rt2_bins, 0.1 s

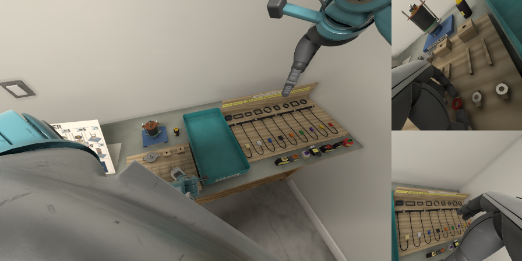R 458 22 577, 0 0 -100, 100 0 0, 96, tips 15 -12 123, 21 106 124, 4 106 125. L 256 255 7, 0 1 -100, -30 -95 -1, 15, tips 18 -25 106, 18 -68 108, 6 -44 68. Base. Camera 76 41 782, 51 33 -79, 55 -84 0

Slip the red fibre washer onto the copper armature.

0 128 128 128 128 128 128 0 128 128 128 128 128 128 128 128 128 128 128 128 128 128 128 214 128 128 128 128 128 128 128 128 128 128 128 128
